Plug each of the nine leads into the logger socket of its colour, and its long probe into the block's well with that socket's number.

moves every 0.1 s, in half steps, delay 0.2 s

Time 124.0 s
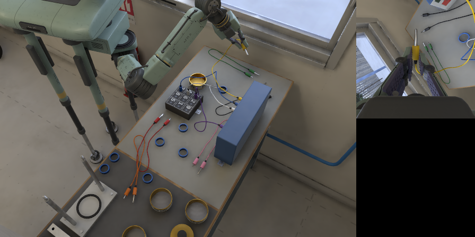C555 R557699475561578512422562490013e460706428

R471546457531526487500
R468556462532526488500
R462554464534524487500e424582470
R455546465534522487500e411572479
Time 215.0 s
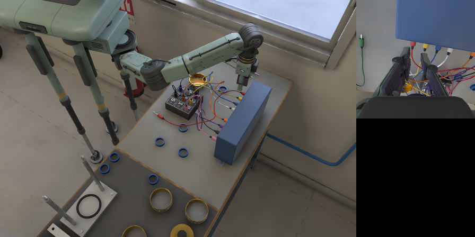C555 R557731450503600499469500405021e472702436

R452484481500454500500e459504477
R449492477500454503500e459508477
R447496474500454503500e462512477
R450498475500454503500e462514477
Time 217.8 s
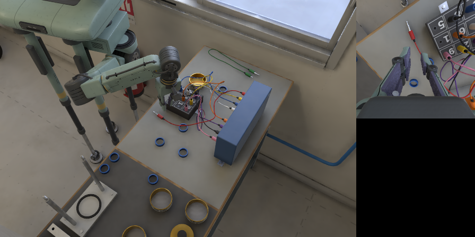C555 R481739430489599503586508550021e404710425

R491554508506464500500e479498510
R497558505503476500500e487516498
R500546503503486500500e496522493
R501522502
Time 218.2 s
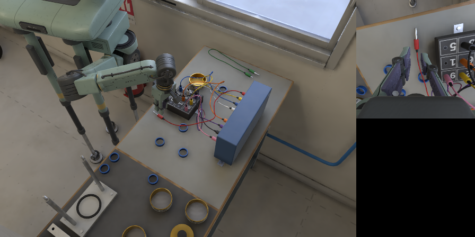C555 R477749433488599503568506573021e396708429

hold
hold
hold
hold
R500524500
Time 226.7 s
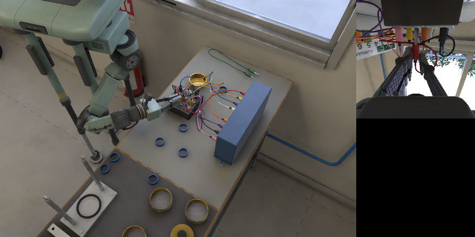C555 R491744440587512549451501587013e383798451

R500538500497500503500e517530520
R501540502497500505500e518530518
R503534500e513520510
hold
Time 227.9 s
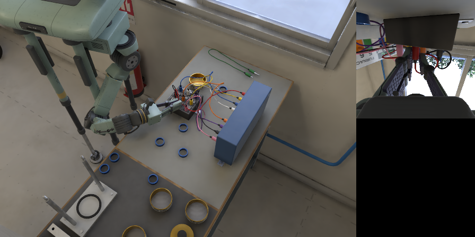C555 R491752440586512549451501587013e388805455

hold
hold
hold
hold
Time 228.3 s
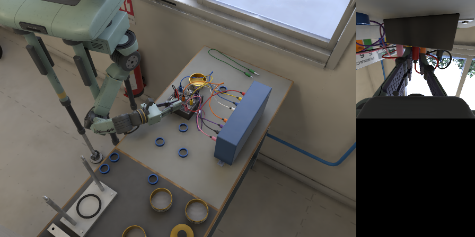C555 R491752440586512549451501587013e388805455

hold
hold
R499500498
R486484493
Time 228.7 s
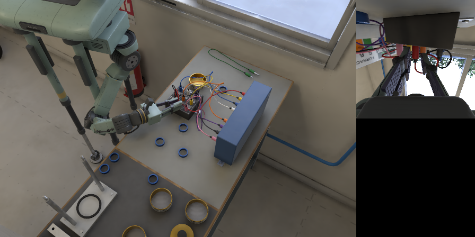C555 R491751440586512549451501587021e388805455

R476466487497500500500
R484444487484498503500
R500428497473496505500
R511422504465494506500e487398427
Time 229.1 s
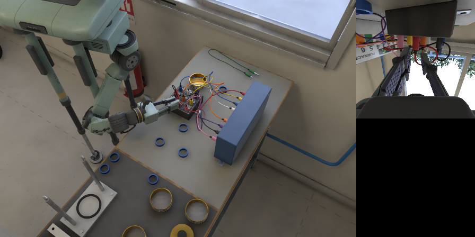C555 R488744438586515549450505587021e385798450

R517424504464494504500
R530434511464492504500
R545448522464490504500
R560468530463490506500
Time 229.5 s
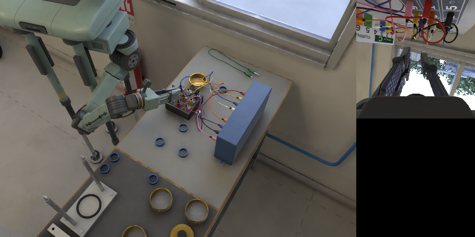C555 R490730439583529547446522581021e384781438

R568486534464488507500
R571498534465486506500e552428459
R571502534465486506500e554426465
R570502535465486506500
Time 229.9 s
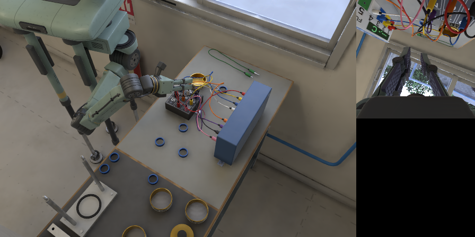C555 R504724445577546544437540567021e392762426

R570502535467484507500
R570502535468482509500
R571502534468482509500
R571502534470480507500
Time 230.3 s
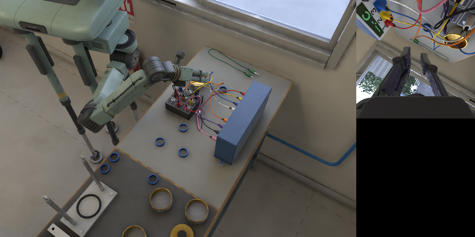C555 R519724453569561539428551547021e406746418

R570502535470480507500e585430498
R570500535471478509500e586428505
R570500535471478509500
R570502535472476511500
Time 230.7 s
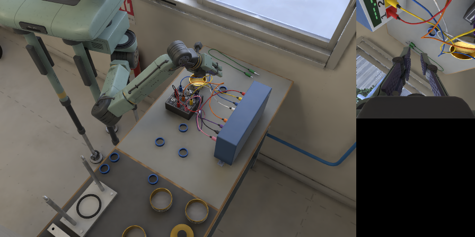C555 R536724462557576533418553519021e430727416

R570502535472476511500
R568504537473476512500
R565506542476474512500
R563510546476472512500e593458547
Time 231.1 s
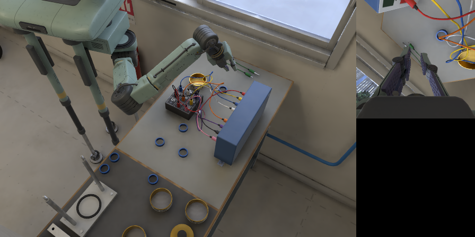C555 R550725468546585526413548496021e447718420

R560516549476474512500
R555518553478474514500
R553520552479472513500
R552522555480470514500
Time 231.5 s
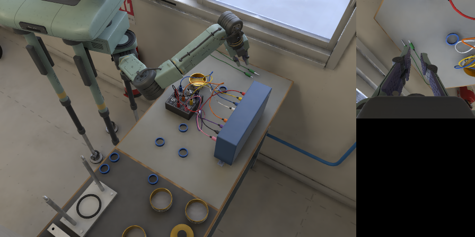C555 R563727479531593519412536470021e468709430

R550526555482472516500e579488572
R541536552482472516500
R532548544483470517500
R516566531486468517500
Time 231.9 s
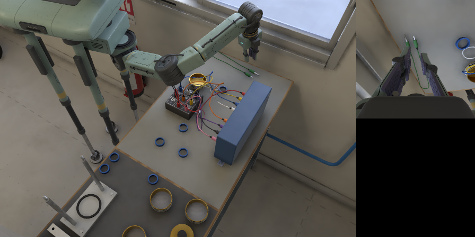C555 R574733491517598510417520447021e487706445

R503574519487472516500
R495574510490480513500e518526509
R494564505495488507500e509520498
R496542501498494504500
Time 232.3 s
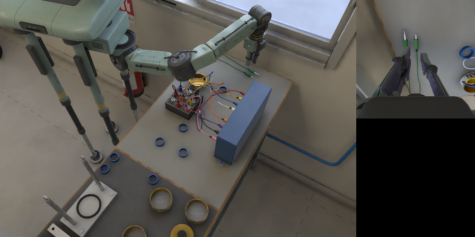C555 R577747497502600502430503429021e498710455

hold
hold
hold
R498524501
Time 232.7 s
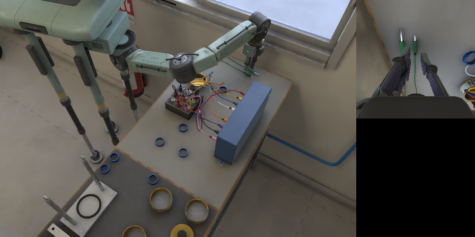C555 R576754497499600500433500426021e499713454

R498546504499500498500
R500552503
R500542500
R500526500
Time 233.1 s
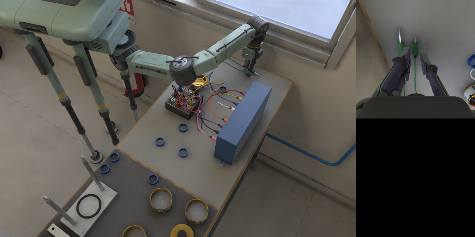C555 R576762498500600499433500426021e499717452

R500512500
hold
hold
R500502500500500500479
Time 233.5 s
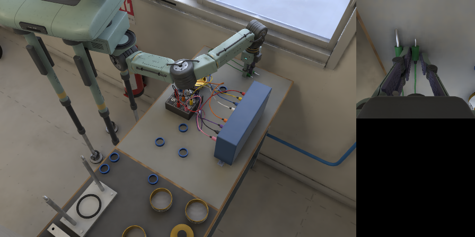C555 R576765498500600500433500426021e499719452

hold
hold
hold
hold
hold
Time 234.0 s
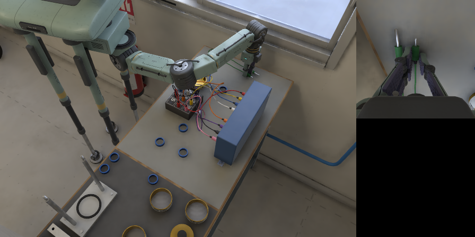C555 R576766498500600500433500426013e499719451

hold
hold
hold
hold
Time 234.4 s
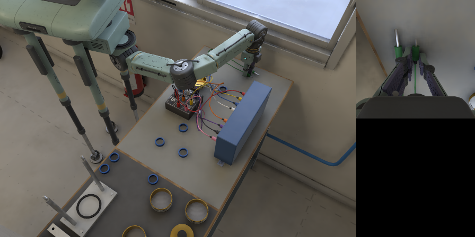C555 R576766498500600500433500426012e499719451

R498466501e497478505
R496432501500498500500e495462512
R491404502502496499500e493452516
R486402493500494500500e490454513
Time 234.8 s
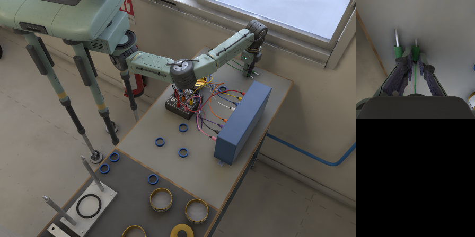C555 R576761497500600500433500426012e499715453

R475416464500494500500e474460491
R461442433500494500500
R453470414501494502500
R450484404500494503500
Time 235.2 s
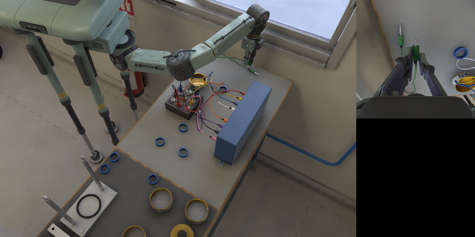C555 R573743495501600500435500424012e496708453

R450492404498496501500e436500444
R448494402498496501500e435498448
R449492407500494500500e436502452
R450492404501494502500e437506457
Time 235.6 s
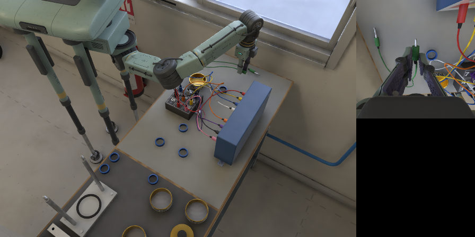C555 R561739472501600500439500421012e480707438

R451492405501494502500e442506463
R450492404498494501500e440506467
R450492404498494501500e441506471
R452494407498494501500e445508476
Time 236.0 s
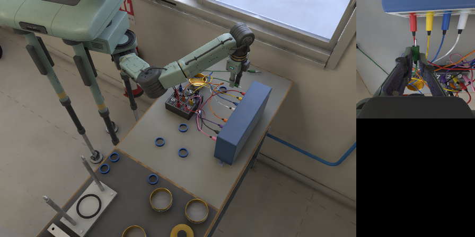C555 R551737454501600501442501418012e469709431

R455512410498496501500e442502478
R464532423500496500500e446498483
R490546445e472506489
R514550470
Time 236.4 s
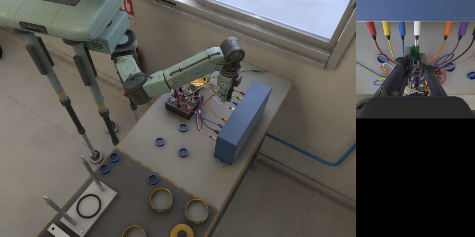C555 R539738431501600500446500416012e454710424

R517534489
R506510498
hold
hold
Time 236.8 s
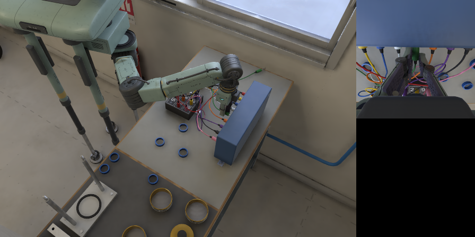C555 R540746425500600500447501415012e454712423

R506502498
R510502494
R513502494
R515500493
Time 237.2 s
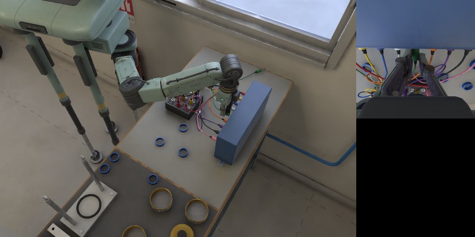C555 R541746425501600500447501416012e455713423

R515500490499500498500
R518500487497500497500
R522500486496500495500
R524500485
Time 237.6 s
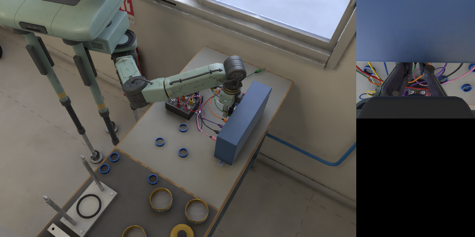C555 R543746424501600500447500415012e457713424

R521500487498500494500
R515500490
R507500496499502496500
R498500501499502498500
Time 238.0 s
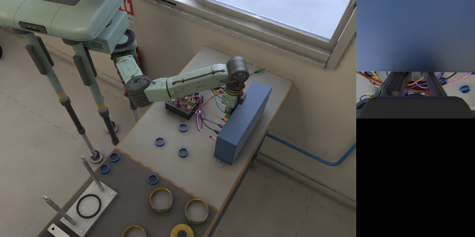C555 R545746422500600500447500415012e460713425

hold
R498500501500500500500
hold
hold
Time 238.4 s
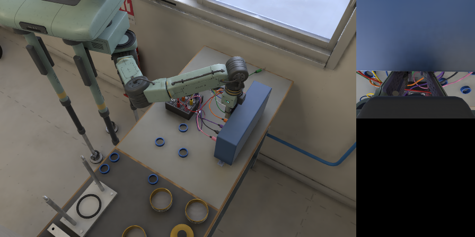C555 R545746422501600499447500415012e459713424

R498500501500500500510
R498500501501500502509
hold
R500500500500500500500
R500488500
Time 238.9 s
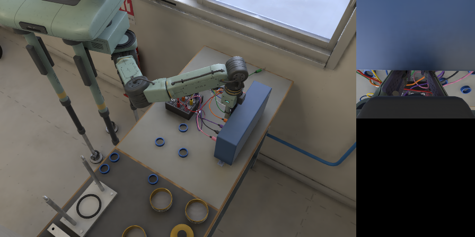C555 R545746423501600500447500415019e459713424

R500462500e503476510
R504446520500494500500e511468517
R511442553502482499500e517470520
R525460581503472497500e525482520
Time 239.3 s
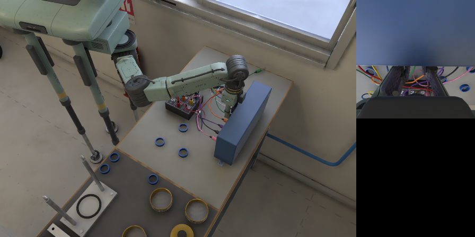C555 R545741423501600500447500415021e460709426

R540482590502468496500e541494520
R551504591502468496500e549506521
R557512588505468496500e555508524
R557514588505468496500e557510527
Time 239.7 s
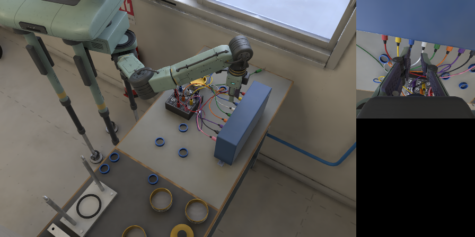C555 R550734438503600501463502407021e465707430

R557512588503468495500e557510530
R557514591500468494500e558510534
R555512590500468494500e556508539
R555512587503468495500e555508543
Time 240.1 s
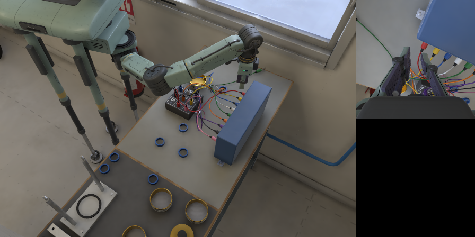C555 R564737460505600505490505401021e481709438

R555512587503468495500e556510547
R557514588502468493500e556510550
R557514591501468492500e554510554
R554518588501468492500e550510555
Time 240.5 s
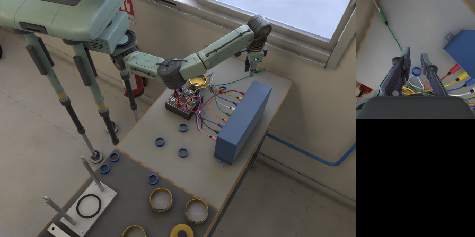C555 R576740479507599508514507401021e494711449

R552528582499468493500
R539544561500474494500
R519564528502484496500
R505556503502492496500
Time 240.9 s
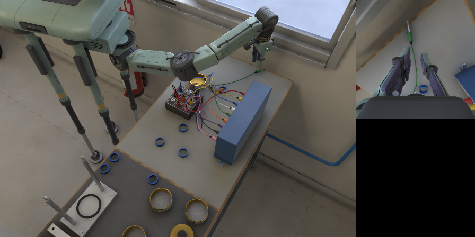C555 R587744496509599509535506407021e502713458

R500526497
hold
R499498498
hold
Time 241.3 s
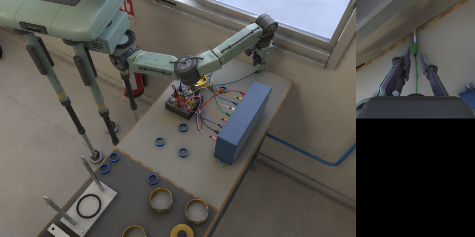C555 R589754500511599511543505410021e504720457

hold
R498524501498496501500e499506496
R500548503498494501500e502520493
R500554503e498522488
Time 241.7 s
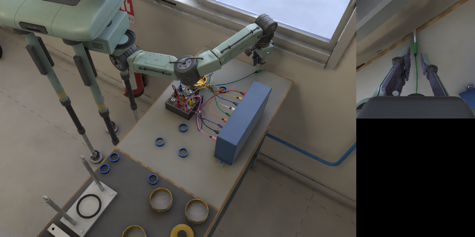C555 R589754500511599511543505410021e504720457

R501542502
R498524501
R498512501
hold
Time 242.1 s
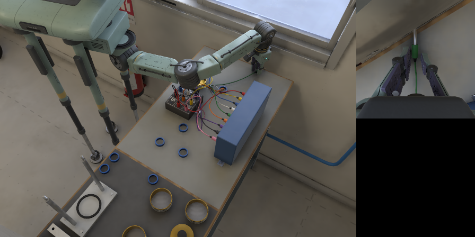C555 R589764500510599510545505411021e504724455

hold
R500502500500500500479
hold
hold
R502502499
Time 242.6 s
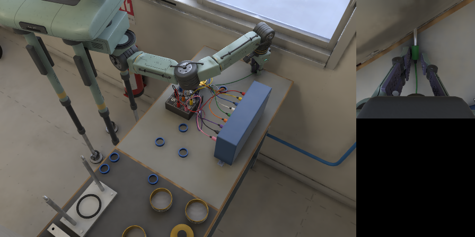C555 R589765500510599511545505411021e503724455

hold
hold
hold
hold
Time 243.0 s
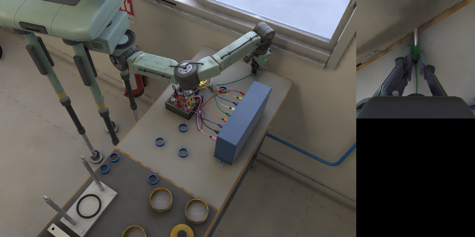C555 R589765500510599511545505411013e504724455

hold
hold
hold
Re506522500
Re510534502
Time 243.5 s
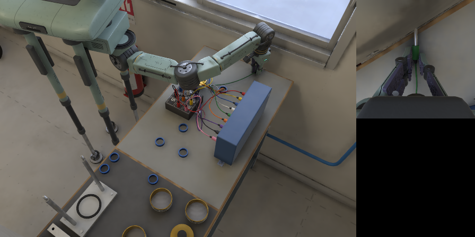C555 R589765500510599511545505411013e504725455

R500488500
R498458501
R494428500503508497500
R490414498509526495500e482460491
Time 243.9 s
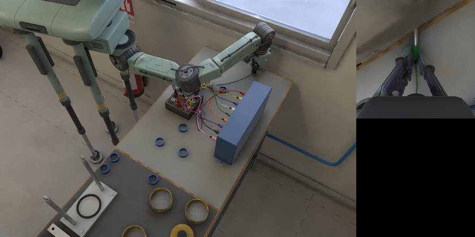C555 R589763500510599511545505411013e505727456

R488416492515540493500e473462478
R483418486518544490500e467470468
R478422477521546490500e459478458
R471424472522546492500e455480457
